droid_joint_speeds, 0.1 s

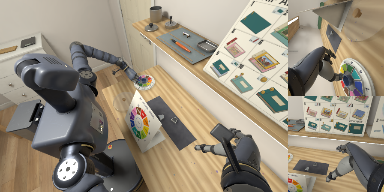R joints 87 55 -36 91 -83 93 -138, 526 -257 526, -8 57 -82, 99 15 0, 96, tips 15 -12 123, 21 106 124, 4 106 125, -13 107 122, -28 104 102. L joints 64 107 -101 107 -27 33 39, 358 484 103, 53 11 -84, -20 98 0, 41, tips 15 -8 124, 15 -85 125, 7 -44 74, -10 -41 64, -22 -40 58. Torso joints 709. Camera 331 -354 915, 5 63 -78, 98 -20 -10

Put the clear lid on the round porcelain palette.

[0.00, 0.01, 0.00, 0.00, 0.00, 0.00, 0.00, 0.00, 0.000, 0.000, 0.000, 0.000, 0.000, 0.000, 0.000, 0.000, 0.000, 0.000, 0.000, 0.000, 0.000, 0.000, 0.000, -0.17, 0.24, -0.05, 0.47, -0.25, 0.48, -0.55, 0.58, 0.000, 0.000, 0.000, 0.000, 0.000, 0.000, 0.000, 0.000, 0.000, 0.000, 0.000, 0.000, 0.009, 0.002, 0.011, 0.000]
